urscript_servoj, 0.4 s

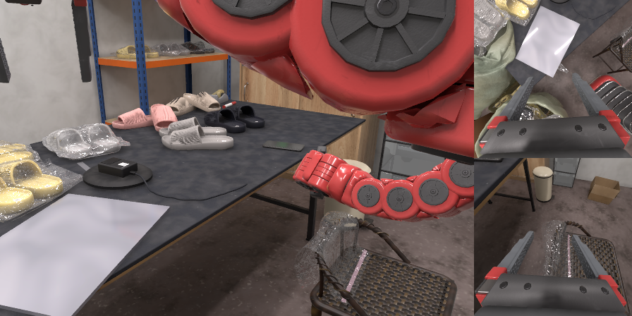R joints 18 6 -13 19 -78 -26 -106, 548 -431 688, 9 -82 -57, -99 -11 -1, 80. L joints 77 35 -29 11 39 -40 152, 639 326 1109, 35 -23 -91, -60 -80 -3, 80. Torso joints 592. Camera 178 572 1165, 54 -77 -34, -82 -58 1
servoj([0.3217, 0.1100, -0.2326, 0.3342, -1.3566, -0.4567, -1.8546]) # right
rq_move(0) # right
servoj([1.3427, 0.6188, -0.5037, 0.1959, 0.6790, -0.6962, 2.6445]) # left
rq_move(0) # left
set_torso([0.592])

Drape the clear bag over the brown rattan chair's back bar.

servoj([0.3144, 0.1005, -0.2977, 0.3862, -1.4213, -0.4724, -2.0508]) # right
servoj([1.3433, 0.6194, -0.5036, 0.1959, 0.6800, -0.6959, 2.6451]) # left
